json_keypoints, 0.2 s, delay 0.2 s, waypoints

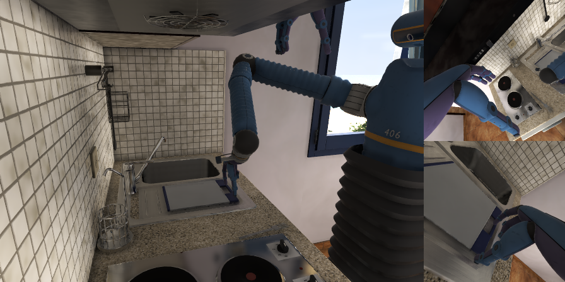R 620 -207 949, -1 1 -100, 0 -100 -1, 57, tips 15 -7 144, 15 95 142, 7 34 81, -9 31 70. L 533 62 1448, 0 0 -100, -100 0 0, 116, tips 15 27 139, 23 -111 142, 6 -111 142, -10 -112 137. Camera 948 653 1402, -27 -92 -28, -96 28 1
{"right": {"points": [621.0, -207.2, 1068.9, 620.2, -168.3, 949.1, 620.1, -244.9, 948.7], "thumb": [15.4, -7.0, 144.0], "index": [15.3, 94.9, 142.4], "middle": [6.5, 34.2, 80.9], "ring": [-8.9, 31.3, 69.9]}, "left": {"points": [533.5, 61.5, 1568.2, 465.0, 61.5, 1448.5, 601.2, 61.6, 1448.0], "thumb": [15.2, 26.9, 138.8], "index": [23.0, -110.9, 142.2], "middle": [6.0, -110.8, 142.1], "ring": [-10.5, -111.5, 137.5]}}

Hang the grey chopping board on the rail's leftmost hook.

{"right": {"points": [621.3, -207.7, 1059.1, 620.8, -169.4, 939.7, 620.0, -242.8, 938.7], "thumb": [15.4, -7.0, 141.7], "index": [15.3, 88.0, 142.4], "middle": [7.0, 34.2, 81.1], "ring": [-9.0, 31.3, 70.0]}, "left": {"points": [533.0, 62.3, 1568.6, 464.5, 62.4, 1448.8, 600.7, 62.5, 1448.4]}}
